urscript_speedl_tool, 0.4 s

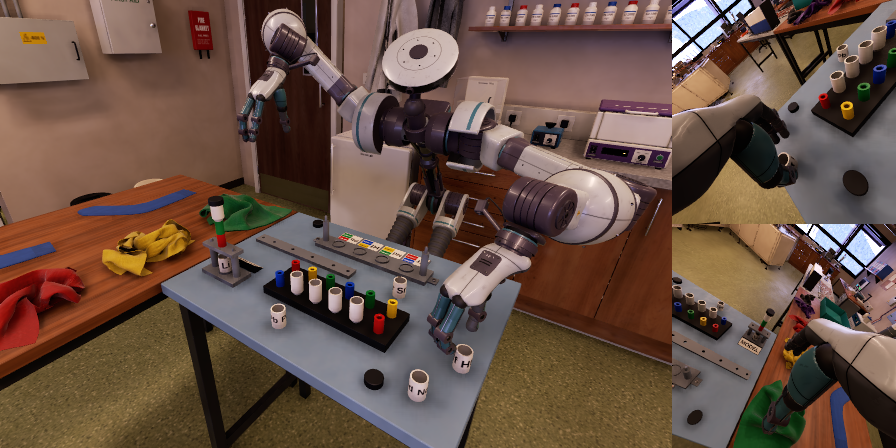R -188 222 1037, 0 100 0, -59 0 -81, 119, tips 21 -14 152, 30 130 154, 6 130 155. L 223 452 487, 0 100 0, 82 0 57, 54, tips 22 -21 153, 33 -95 154, 9 -95 154. Camera 1374, 0 45 90, 100 -1 0

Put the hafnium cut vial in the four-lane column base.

speedl(in_tool([0.000, 0.000, 0.000, 0.00, 0.00, 0.00]), a=5) # right
rq_move(0) # right
set_thumb([0.000, 0.000, 0.000]) # right
set_index([0.000, 0.000, 0.000]) # right
set_middle([0.000, 0.000, 0.000]) # right
speedl(in_tool([-0.022, -0.002, 0.002, 0.00, 0.01, 0.03]), a=5) # left
rq_move(139) # left
set_thumb([0.000, 0.000, 0.000]) # left
set_index([0.000, 0.000, 0.000]) # left
set_middle([0.000, 0.000, 0.000]) # left
